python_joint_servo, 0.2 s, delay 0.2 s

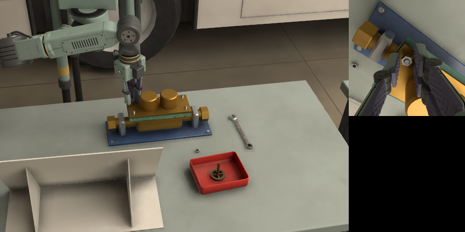R joints 39 105 -63 123 -62 103 -135, 539 160 122, 0 0 -100, -71 70 0, 18. Torso joints 604. Base. Camera 1814 241 1130, -76 3 -65, 2 100 3
arm.servo_j([0.673, 1.836, -1.108, 2.142, -1.087, 1.789, -2.348])
arm.gripper.move(0.018)
torso.move(0.604)
base.move(0.000, 0.000, 0.000)

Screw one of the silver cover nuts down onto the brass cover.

arm.servo_j([0.680, 1.852, -1.116, 2.141, -1.079, 1.774, -2.567])
arm.gripper.move(0.007)
